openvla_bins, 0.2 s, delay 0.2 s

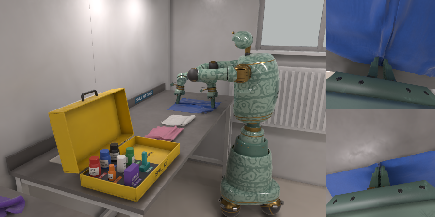R 123 -51 2372, -14 93 35, 43 -26 86, 3. L 398 -20 2250, 12 96 24, 42 -26 87, 14. Base. Camera 667, -1 -96 -30

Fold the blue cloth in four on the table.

128 128 128 128 128 128 0 128 128 128 128 128 128 0 128 128 128
